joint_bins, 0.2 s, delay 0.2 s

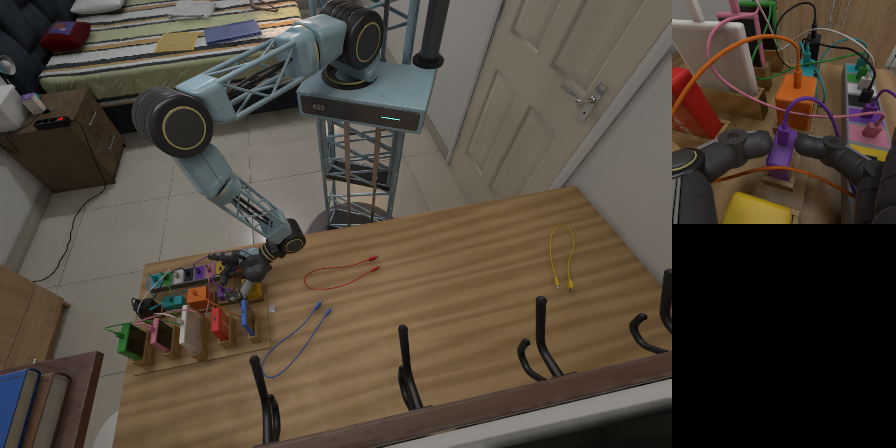R joints 27 83 12 117 23 -87 91, 618 -256 83, 63 -63 -44, -73 -68 -8, 21, tips 0 -23 158, 30 120 161, 0 20 159, -30 119 162. Torso joints 726. Camera 904 253 1016, -54 -21 -81, -31 95 -4

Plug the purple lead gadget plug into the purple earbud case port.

128 128 128 128 128 128 128 45 128 128 128 128 128 128 128 128 128 128 128 128 128
